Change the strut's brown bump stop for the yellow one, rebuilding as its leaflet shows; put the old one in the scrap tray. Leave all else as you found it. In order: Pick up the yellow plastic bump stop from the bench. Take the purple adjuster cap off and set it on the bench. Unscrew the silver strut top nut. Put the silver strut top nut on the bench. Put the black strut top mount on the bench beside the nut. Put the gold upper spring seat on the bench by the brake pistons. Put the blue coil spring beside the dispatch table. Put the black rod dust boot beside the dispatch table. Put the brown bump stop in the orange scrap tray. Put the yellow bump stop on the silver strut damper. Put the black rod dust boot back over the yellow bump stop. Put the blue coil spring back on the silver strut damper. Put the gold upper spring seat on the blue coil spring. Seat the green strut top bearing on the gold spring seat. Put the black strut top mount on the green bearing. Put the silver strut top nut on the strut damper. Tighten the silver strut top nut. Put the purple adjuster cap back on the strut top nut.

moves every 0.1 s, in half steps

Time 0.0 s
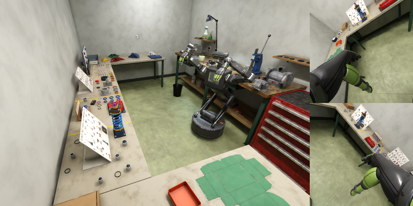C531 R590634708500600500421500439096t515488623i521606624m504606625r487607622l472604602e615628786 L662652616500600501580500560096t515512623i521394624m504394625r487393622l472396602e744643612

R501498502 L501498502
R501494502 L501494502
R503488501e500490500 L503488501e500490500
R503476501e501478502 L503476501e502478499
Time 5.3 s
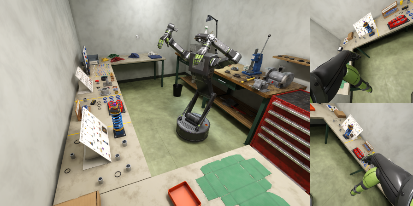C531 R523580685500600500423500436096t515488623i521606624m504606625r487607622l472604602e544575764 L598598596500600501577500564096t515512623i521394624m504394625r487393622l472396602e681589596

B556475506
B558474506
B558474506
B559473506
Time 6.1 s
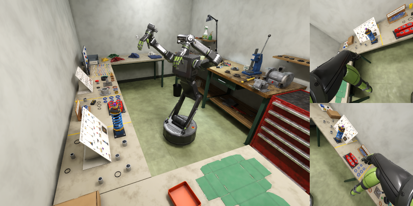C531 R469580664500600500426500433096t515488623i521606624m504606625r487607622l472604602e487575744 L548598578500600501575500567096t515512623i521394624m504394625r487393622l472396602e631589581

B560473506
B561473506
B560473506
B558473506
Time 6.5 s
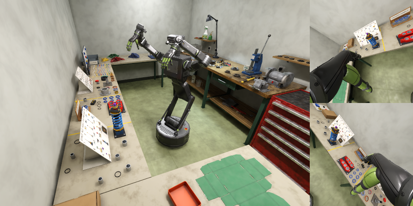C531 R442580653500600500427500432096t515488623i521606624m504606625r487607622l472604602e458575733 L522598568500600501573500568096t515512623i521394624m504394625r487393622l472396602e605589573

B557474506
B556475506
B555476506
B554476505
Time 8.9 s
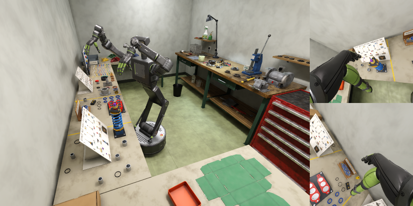C531 R355580613500600500432500427096t515488623i521606624m504606625r487607622l472604602e366574693 L441598533500600501569500573096t515512623i521394624m504394625r487393622l472396602e523589543

hold
hold
hold
hold
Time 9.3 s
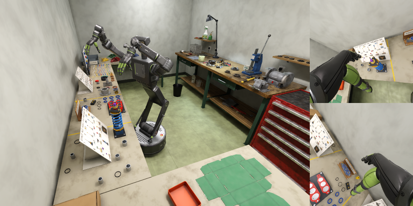C531 R355580612500600500432500427096t515488623i521606624m504606625r487607622l472604602e367575693 L441598533500600501569500573096t515512623i521394624m504394625r487393622l472396602e523589543

Ri501500500r500487501l500497502
Ri502500500m501500500r500460494l502476507
Ri502500500m502500500r502439468l506444494
Rm502500500r503449451l507439465
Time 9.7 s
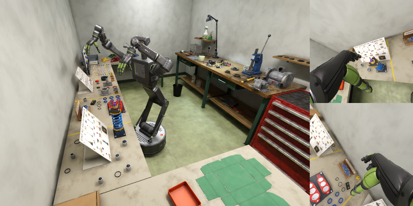C531 R355580612500600500432500427096t515488623i523605624m505606625r487564614l474576609e367575693 L441598533500600501569500572096t515512623i521394624m504394625r487393622l472396602e523589543

Rr502476453l504462454
Rr501496474l501491465
Rl500500488
Rt500502501i501497501m500498500l501501495
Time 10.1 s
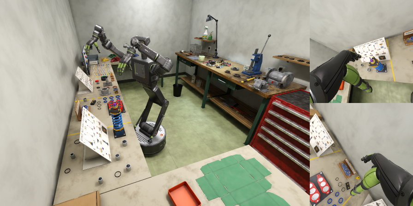C531 R355580612500600500432500427096t515488623i523606624m506606625r490540567l478538562e367575693 L440598533500600501569500572096t515512623i521394624m504394625r487393622l472396602e523589543

R493512505497502499500t500512501i500485501m500488500
R480530510496506500500t500511501
R465552514495512498500t500513501i500489500m500488500
R453568518492516497500t500511500m500488500
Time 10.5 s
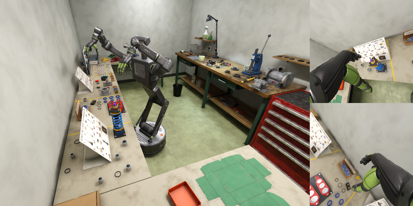C531 R351587614501600497428499431077t515500624i523590625m506594625r490541567l479539560e364579697 L441598533500600501569500572096t515512623i521394624m504394625r487393622l472396602e523589543

R448578521490516495500t500505500i500496500m500495500
R445582519490516495500t500504500i500496500m500495500
R447580519490518497500t500503500i500496500m500497500
R447580519490518497500t500507500i500499500m500496500r500500499l500500499e488548541
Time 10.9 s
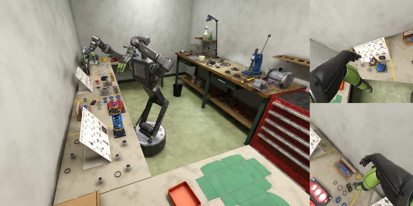C531 R339605617503599490420496441064t515507625i523586626m506586625r490541567l479539560e358591706 L440598533500600501569500572096t515512623i521394624m504394625r487393622l472396602e523589543

R447582519490518497500t499500500m500499500e492546540
R447582519490518495500t499500500i500499500e492550535
R447582519490518495500t500498500e495546530
R446582517488518498500e498542527
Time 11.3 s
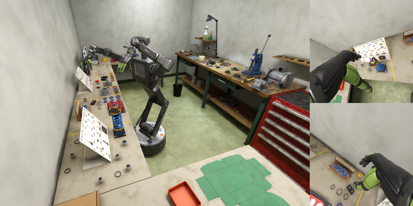C531 R326624620504598482412495453061t515509625i523585626m506585625r490540566l479539559e357601714 L440598533500600501569500573096t515512623i521394624m504394625r487393622l472396602e523589543

R446580517488516498500e499540524
R447582519490518497500e499536520
R447580519490518497500
R447582519490518495500
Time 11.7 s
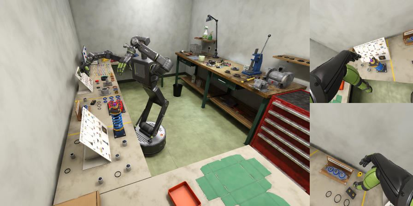C531 R314642624504596473407494465061t515508625i523585626m506585625r490540566l479539559e357610718 L440598533500600501569500572096t515512623i521394624m504394625r487393622l472396602e523589543

R448582516490518495500
R448582516490518497500
R447582519490518497500
R449580518488516498500
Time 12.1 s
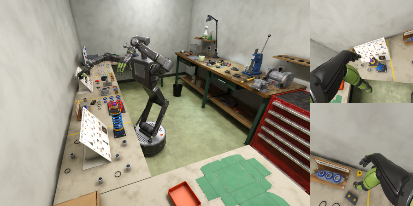C531 R301661627503594466402495478061t515508625i523585626m506585625r490540566l479539559e356616719 L440598533500600501569500572096t515512623i521394624m504394625r487393622l472396602e523589543

R448580516488518498500
R448582516490518497500e489516478
R448582516490518497500e490512474
R448580516490518497500e488518470
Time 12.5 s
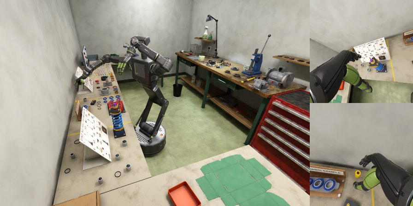C531 R289680630500591458400497492061t515508625i523585626m506585625r490540566l479539559e354620716 L440598533500600500569500573096t515512623i521394624m504394625r487393622l472396602e523589543

R448582516490518495500
R448580516490518495500
R457578511491516499500
R466572501493512498500
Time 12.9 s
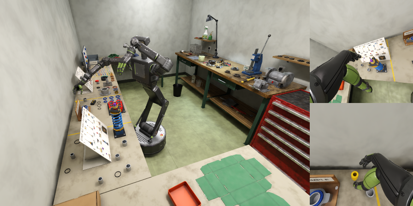C531 R278698633497588452400499504061t515508625i523585626m506585625r490540566l479539559e352627707 L440598533500600501569500572096t515512623i521394624m504394625r487393622l472396602e523589543

R477560492496508500500
R490544485498504501500
R499526487
R502506495
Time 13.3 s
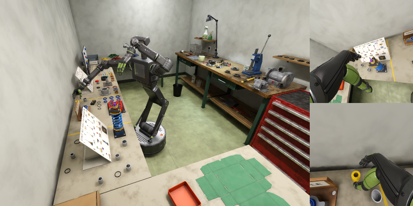C531 R274709631496587450400500508061t515508625i523585626m506585625r490540566l479539559e351633699 L440598533500600501569500572096t515512623i521394624m504394625r487393622l472396602e523589543

hold
hold
hold
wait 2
R504494500
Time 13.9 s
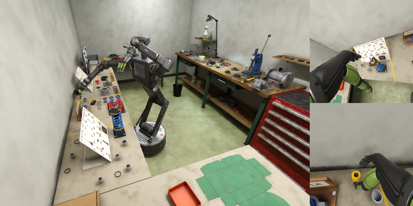C531 R274709631496587450400500508061t515508625i523585626m506585625r490540566l479539559e351633699 L440598533500600501569500573096t515512623i521394624m504394625r487393622l472396602e523589543

hold
hold
hold
R502514495t500504500i500496500m500495500
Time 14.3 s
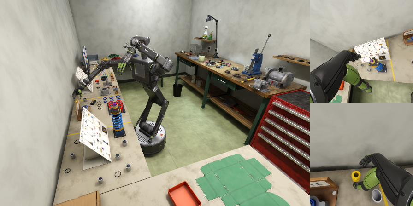C531 R274709631496587450400500508061t515508625i523585626m506585625r490540566l479539559e351633699 L440598533500600501569500572096t515512623i521394624m504394625r487393622l472396602e523589543

R500530489
R499536487t500504500i500496500m500495500
R499534487t500504500i500495500m500495500
R501528491500502500500t500504500i500495500m500495500
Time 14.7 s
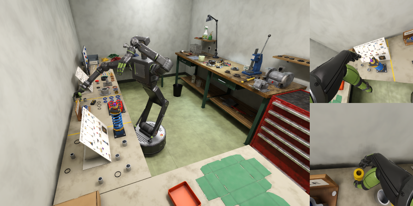C531 R273717628496587451400500508050t515514625i523579626m506578625r490540566l479539559e351638693 L440598533500600501569500573096t515512623i521394624m504394625r487393622l472396602e523589543

R502518495t500504500i500495500m500495500
Rt500504500i500495500m500495500
R502498499t500504500i500494500m500495500
Rt500504500i500494500m500495500
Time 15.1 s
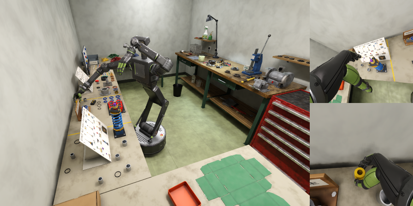C531 R273719627496587450400500509038t515518625i523572626m506572625r490540566l479539559e351640691 L440598533500600501569500572096t515512623i521394624m504394625r487393622l472396602e523589543

R504498500t500505500i500494500m500495500
Rt500505500i500494500m500495500
Rt500501500i500494500m501500500
Rt500508499i500497499m500497499
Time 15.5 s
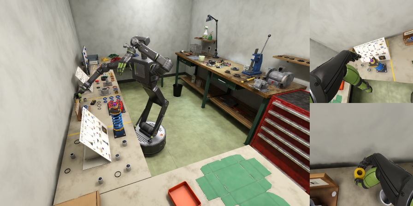C531 R273719627496587450400500509034t515519625i524567626m506569626r490540566l479539559e351640691 L440598533500600501569500573096t515512623i521394624m504394625r487393622l472396602e523589543

Rt501516496i499494497m500494497r500500497l500501498
Rt502523494i499491497m499490496l501500497
R503498501r500500497l501501497
Ri499489498m500490497r500500497l501501498
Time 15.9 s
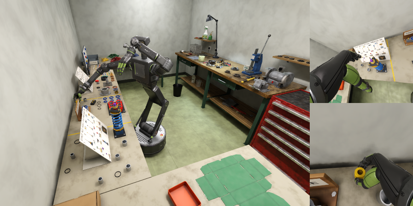C531 R273719627496587450400500509031t516522624i524568625m506568625r490540562l479540556e351640691 L440598533500600501569500573096t515512623i521394624m504394625r487393622l472396602e523589543

R504498500t501520495i498489497l501500498
Rr500500497l500500498
hold
Rr500501497l500500498
hold
